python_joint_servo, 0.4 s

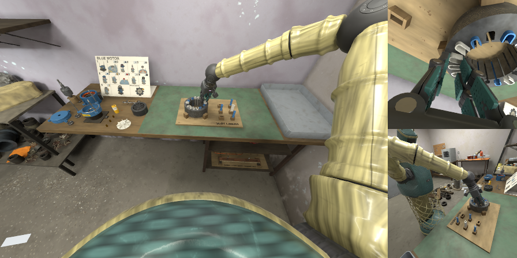R joints 124 28 41 98 -82 -40 51, 875 -130 118, 42 10 -90, -22 98 1, 21. Torso joints 621. Base. Camera 130 -6 618, 67 -5 -74, -7 -100 0
arm.servo_j([2.168, 0.484, 0.710, 1.708, -1.437, -0.693, 0.887])
arm.gripper.move(0.021)
torso.move(0.621)
base.move(0.000, 0.000, 0.000)

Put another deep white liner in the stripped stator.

arm.servo_j([2.165, 0.482, 0.708, 1.708, -1.442, -0.689, 0.891])
arm.gripper.move(0.017)
